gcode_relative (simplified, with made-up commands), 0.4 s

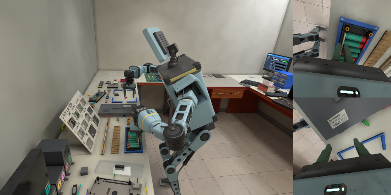R 412 -307 907, 0 1 -100, 96 -27 0, 71. L 354 270 839, 0 0 -100, 100 1 0, 11. Base. Camera 418 1198 1530, -10 -92 -39, -99 10 4

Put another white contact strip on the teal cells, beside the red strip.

T2 G91 G1 X38.6 Y-11.9 Z38.3 A-0.4 B0.3 C0.0 S15.5
